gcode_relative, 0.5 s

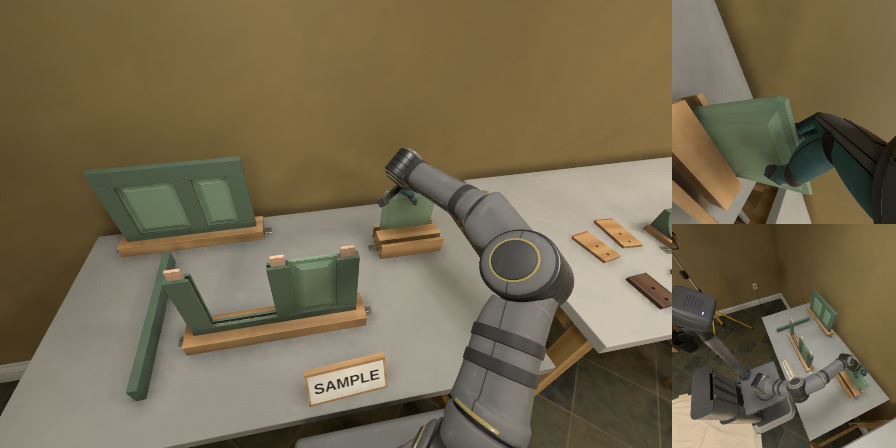R 645 -179 152, 0 -50 -87, 100 0 0, 26, tips 13 20 105, 17 59 106, 4 59 105. Base. Camera 28 138 662, 73 -13 -67, -18 -98 0

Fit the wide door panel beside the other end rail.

G91 G1 X-0.2 Y-0.1 Z-3.1 A0.0 B0.0 C0.0 S18.9
M100 (thumb) -0.1 4.0 -0.1
M100 (index) 0.0 -5.5 0.0
M100 (middle) 0.0 -3.9 0.0
